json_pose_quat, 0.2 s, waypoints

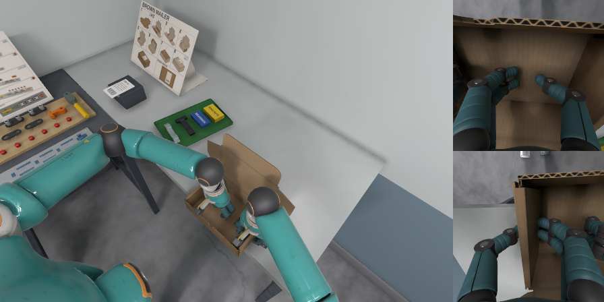R 467 -84 29, -1 1 -100, -3 100 1, 19, tips 0 -15 144, 12 21 146, -12 21 146. L 469 51 19, 9 -5 -99, -2 100 -5, 25, tips 0 19 144, 12 -24 146, -12 -22 146. Base. Camera 240 -182 759, 45 41 -80, 70 -72 2
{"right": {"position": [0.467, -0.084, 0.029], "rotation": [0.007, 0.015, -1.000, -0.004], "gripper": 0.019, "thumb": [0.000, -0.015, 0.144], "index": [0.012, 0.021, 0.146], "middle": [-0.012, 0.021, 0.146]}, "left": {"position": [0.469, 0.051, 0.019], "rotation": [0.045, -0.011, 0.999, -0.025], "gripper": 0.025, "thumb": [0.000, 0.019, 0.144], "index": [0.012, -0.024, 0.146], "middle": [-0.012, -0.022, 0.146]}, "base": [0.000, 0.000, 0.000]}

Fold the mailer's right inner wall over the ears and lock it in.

{"right": {"position": [0.469, -0.087, 0.031], "rotation": [0.007, 0.014, -1.000, -0.001], "gripper": 0.000, "thumb": [0.000, 0.001, 0.137], "index": [0.012, 0.003, 0.140], "middle": [-0.012, 0.003, 0.140]}, "left": {"position": [0.467, 0.054, 0.011], "rotation": [0.041, -0.012, 0.999, -0.023], "gripper": 0.028, "thumb": [0.000, 0.023, 0.145], "index": [0.012, -0.022, 0.147]}}
